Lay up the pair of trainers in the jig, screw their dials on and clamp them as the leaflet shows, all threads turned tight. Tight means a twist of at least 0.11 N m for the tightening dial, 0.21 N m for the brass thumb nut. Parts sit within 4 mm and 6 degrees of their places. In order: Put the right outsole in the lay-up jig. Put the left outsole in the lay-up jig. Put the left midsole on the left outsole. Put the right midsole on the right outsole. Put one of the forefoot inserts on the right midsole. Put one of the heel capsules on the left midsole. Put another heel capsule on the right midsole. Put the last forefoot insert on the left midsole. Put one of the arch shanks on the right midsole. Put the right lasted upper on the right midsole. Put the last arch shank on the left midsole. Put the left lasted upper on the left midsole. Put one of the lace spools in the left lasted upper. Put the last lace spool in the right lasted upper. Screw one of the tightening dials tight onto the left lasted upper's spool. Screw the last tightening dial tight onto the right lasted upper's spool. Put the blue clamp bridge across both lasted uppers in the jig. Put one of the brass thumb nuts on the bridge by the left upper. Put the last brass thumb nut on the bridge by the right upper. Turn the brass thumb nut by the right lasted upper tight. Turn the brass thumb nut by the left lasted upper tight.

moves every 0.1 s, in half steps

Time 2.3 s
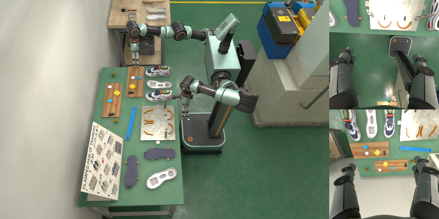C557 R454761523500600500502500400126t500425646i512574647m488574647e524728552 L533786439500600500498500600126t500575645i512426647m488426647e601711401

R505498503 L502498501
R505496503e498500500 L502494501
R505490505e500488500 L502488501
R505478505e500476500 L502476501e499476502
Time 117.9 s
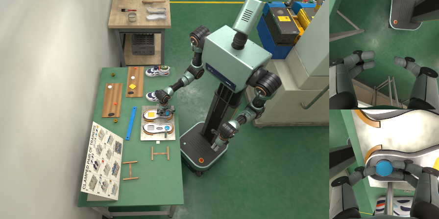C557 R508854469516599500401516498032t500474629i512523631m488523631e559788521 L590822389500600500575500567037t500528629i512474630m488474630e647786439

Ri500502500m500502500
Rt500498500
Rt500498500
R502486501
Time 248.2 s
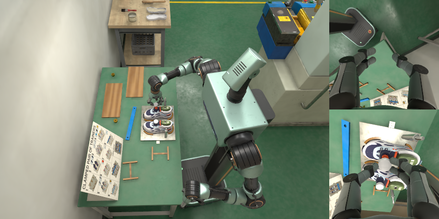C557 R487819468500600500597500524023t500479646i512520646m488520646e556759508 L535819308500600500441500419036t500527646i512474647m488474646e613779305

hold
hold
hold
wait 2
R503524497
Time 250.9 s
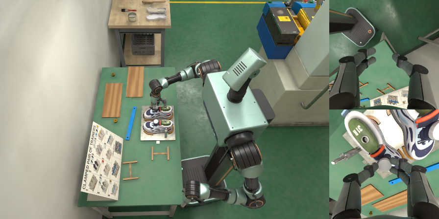C557 R488828469500600501439500420023t500479646i512520646m488519646e560766502 L535819308500600500441500419036t500527646i512474647m488474646e613779305

R503500497500624500500
R501498498500622500500
R501498498500618502500t500507498i500497500m500496499
R501500498500622502500
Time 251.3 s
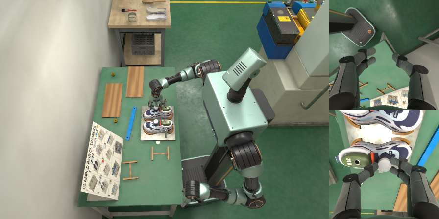C557 R488828469500600501400500496024t500479646i512520646m488519646e560766502 L535819308500600500441500419036t500527646i512474647m488474646e613779305

R501500498500620502500
R500500498500620500500
R500500498500620500500
R500500498500622500500
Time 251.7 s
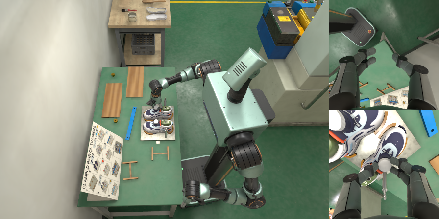C557 R488828468501600500432500573024t500479646i512520646m488520646e560767501 L535819308500600500441500419036t500527646i512474647m488474646e613779305

R500498498500622502500
R498500499500622502500
R498500500500622502500
R500500500500622500500
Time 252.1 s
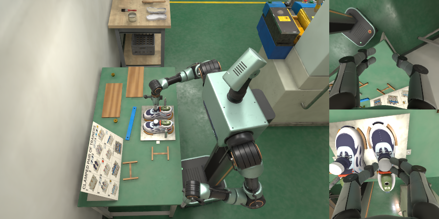C557 R488828468500600500512500599024t500480646i512521647m488520646e560767501 L535819308500600500441500419036t500527646i512474647m488474646e613779305

R500500500500618500500
R500500500500604500500
R500498502500584500500
R502498501500548500500
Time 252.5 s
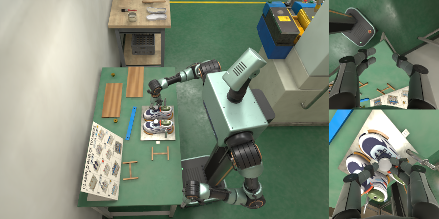C557 R487828468500600500572500569024t500480646i512521647m488520646e560767501 L535819308500600500441500419036t500527646i512474647m488474646e613779305

R502500500500518500500
hold
Ri500495499m500495499
Rt500505498i500496499m500496499
Rt500502500i500499500m500499500
Rt500499500i500501500m500501500
Rt500498500i500502500m500502500
Rt500497500i500503500m500503500
hold
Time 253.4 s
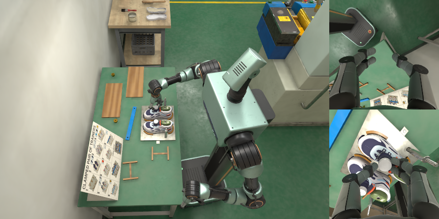C557 R487829468500600500574500567029t500477646i512524647m488523646e560767501 L535819308500600500441500419036t500527646i512474647m488474646e613779305

Rt500498500m500501500
Ri500500499
R502498500500494500500i500499500
R502498500500468500500
R502498500500436500500
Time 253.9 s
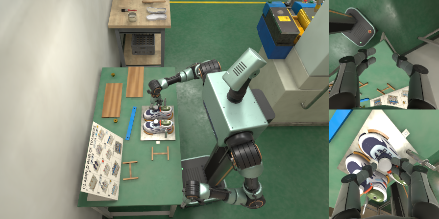C557 R488829468501600500563500578031t500476646i512523647m488523646e560767501 L535819308500600500441500419036t500527646i512474647m488474646e613779305

R504498499500408500500
R504498499500394500500
R504498499500386500500
R504498499500384500500
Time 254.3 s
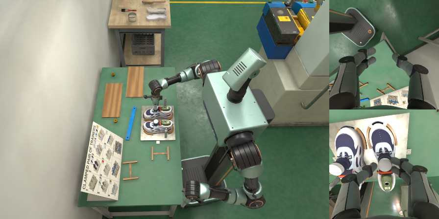C557 R488829468500600501491500600030t500476646i512523647m488523646e560767501 L535819308500600500441500419036t500527646i512474647m488474646e613779305

R504498501498382500500
R502498501498386500500
R502498501500384500500
R502498501500386500500
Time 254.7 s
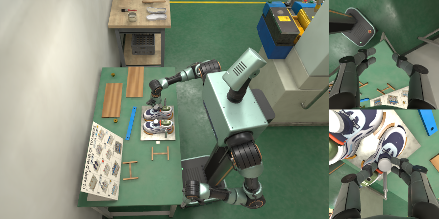C557 R488829468500600500420500560030t500476646i512523647m488523646e560766501 L535819308500600500441500419036t500527646i512474647m488474646e613779305

R502498500500384500500
R502498501500384500500
R502498501500384500500
R502498501500382500500
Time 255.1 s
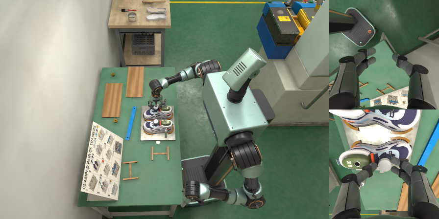C557 R488828469500600500400500492030t500476646i512523647m488523646e560766502 L535819308500600500441500419036t500527646i512474647m488474646e613779305

R502498500500382500500
R500498500500384500500
R500498500500386500500
R500500502500382500500
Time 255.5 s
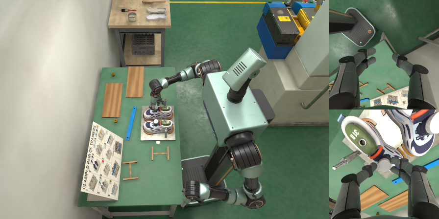C557 R488828469500600500439500421030t500476646i512523647m488523646e560766502 L535819308500600500441500419036t500527646i512474647m488474646e613779305

R500500502500384500500
R502498500500384500500
R502498500500384500500
R500498500500386500500
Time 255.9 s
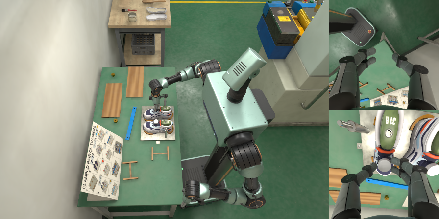C557 R488829469500600500528500404030t500476646i512523647m488523646e560766502 L535819308500600500441500419036t500527646i512474647m488474646e613779305

R500498500500400500500
R500498498500418500500
R501498498500452500500
R502498500500482500500
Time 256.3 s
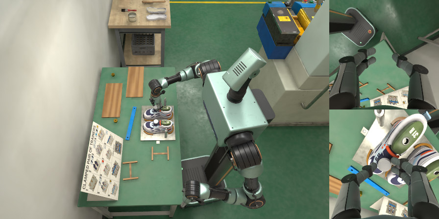C557 R487828469500600500570500428030t500476646i512523647m488523646e560766502 L535819308500600500441500419036t500527646i512474647m488474646e613779305

hold
hold
Rt500505500i500495500m500496500
Rt500506500m500495500
Rt500506500i500495500
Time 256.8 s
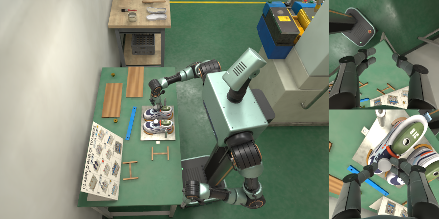C557 R487828469500600500570500429025t500479647i512520647m488520647e560766502 L535819308500600500441500419036t500527646i512474647m488474646e613779305

Rt500502499i500499500m500499500
Rt500514495i500490497m500491497
Rt500526488i500480492m500481493
Rt500534481i500473488m500474489
Rt500532482i500474488
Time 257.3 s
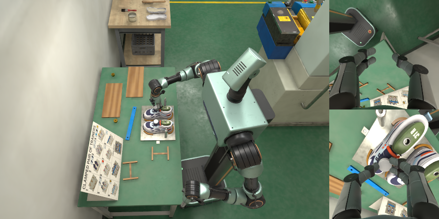C557 R487829469500600500570500429020t500481645i512519646m488519646e560766502 L535819308500600500441500419036t500527646i512474647m488474646e613779305

R502498500500506500500t500532482i500473488m500475489
R502498500500534500500
R502498500502568500500
R502498500502596501500
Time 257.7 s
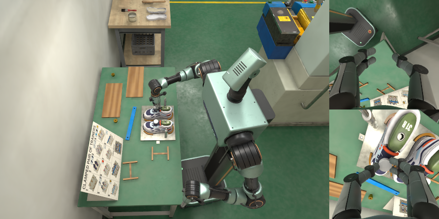C557 R487829469501600500543500410020t500482645i512519646m488519646e559766502 L535819308500600500441500419036t500527646i512474647m488474646e613779305

R502498500500608502500
R502498500500614502500
R500498500500616500500
R500498498500616500500
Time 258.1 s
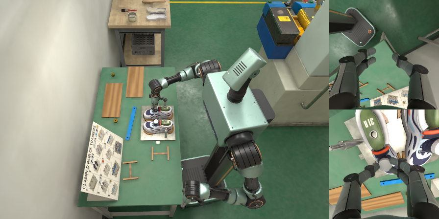C557 R488829469500600500463500407020t500482645i512519646m488519646e560766502 L535819308500600500441500419036t500527646i512474647m488474646e613779305

R500498498500616500500
R501498498500616500500
R501498498502618500500
R501498498502618500500
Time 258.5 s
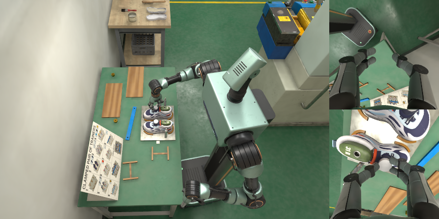C557 R488829469501600500406501466020t500482645i512519646m488519646e560767501 L535819308500600500441500419036t500527646i512474647m488474646e613779305

R500498498500616502500
R500498498500616502500
R500498498500618500500
R502498500500618500500
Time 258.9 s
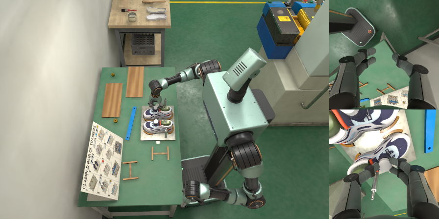C557 R487829468500600500411500546020t500482645i512519646m488519646e560767501 L535819308500600500441500419036t500527646i512474647m488474646e613779305

R502498500500618500500
R502498500500616500500
R502498500500596500500
R502498500500572500500
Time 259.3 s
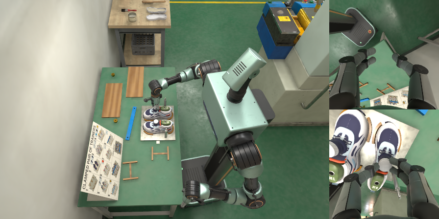C557 R487829468500600500461500592020t500482645i512519646m488519646e560767501 L535819308500600500441500419036t500527646i512474647m488474646e613779305

R502498500500536500500
hold
hold
hold
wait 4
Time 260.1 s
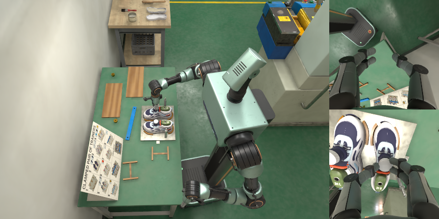C557 R487829468500600500475500597020t500482645i512519646m488519646e560767500 L535819308500600500441500419036t500527646i512474647m488474646e613779305

R502498500500516500500
R502498500500532500500
R502498500500538500500
R502498500500538500500
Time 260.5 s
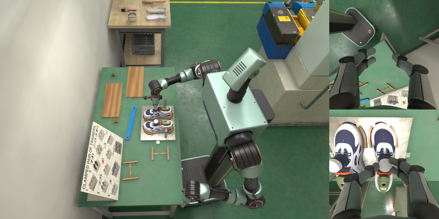C557 R487829468500600500495500600020t500482645i512518646m488520646e560768500 L535819308500600500441500419036t500527646i512474647m488474646e613779305

R502498500500538500500t500531484m500473488
R504498499500536500500
R504498499500524500500
hold
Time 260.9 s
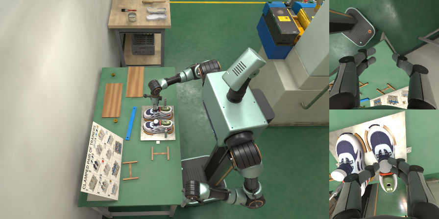C557 R487829468500600501515499599019t500482645i512516646m488521646e560768500 L535819308500600500441500419036t500527646i512474647m488474646e613779305

Ri500477489m500471487
hold
Rt500524489i500482492m500478491
Rt500508497i500494498m500492498
Rt500499500i500501500m500501500
Rt500498500i500502500m500502500
Rt500497500i500503500m500503500
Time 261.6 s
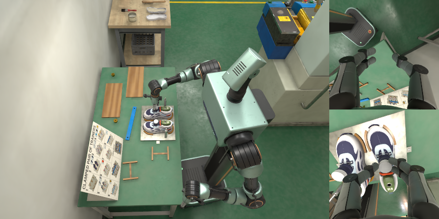C557 R487829468500600501515499599025t500479645i512518647m488524647e559768500 L535819308500600500441500419036t500527646i512474647m488474646e613779305

Rt500496500i500504500m500503500
Rt500494500i500508500m500505500
Ri500508500m500502500
Ri500505500
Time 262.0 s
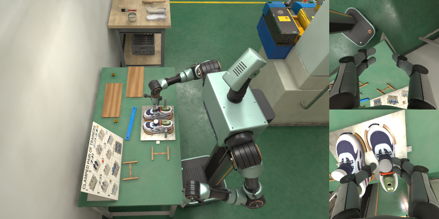C557 R487829468500600501516499599036t500474645i512526647m488527647e560768500 L535819308500600500441500419036t500527646i512474647m488474646e613779305

Rm500499500
hold
Ri500499500
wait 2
R502470500
R497448497500494500500
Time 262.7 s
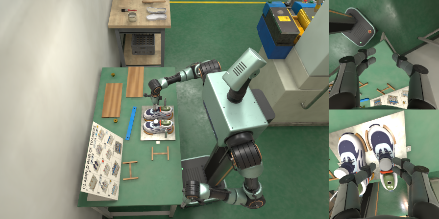C557 R487825468500600501515499599036t500473645i512526647m488526647e559767501 L535819308500600500441500419036t500527646i512474647m488474646e613779305

R469464489500466500500
R440504480498438500500
R421526472498422500500
R419536470500418500500
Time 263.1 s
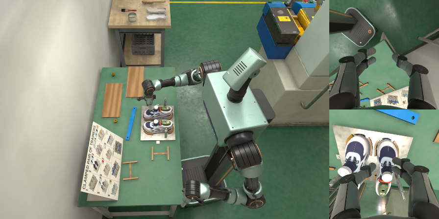C557 R474826464500600499471501596036t500473645i512526647m488526647e551774491 L535819308500600500441500419036t500527646i512474647m488474646e613779305

R419542470502418500500
R417546471502414501500
R413548472500410502500
R409550471500406502500
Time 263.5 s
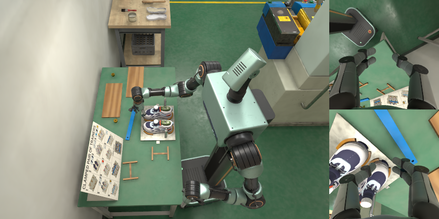C557 R456836458501600500421501561036t500473645i512526647m488526647e537780472 L535819308500600500441500419036t500527646i512474647m488474646e613779305

R406550469500406502500
R422542474500418502500
R442530481500438502500
R471516491500466502500
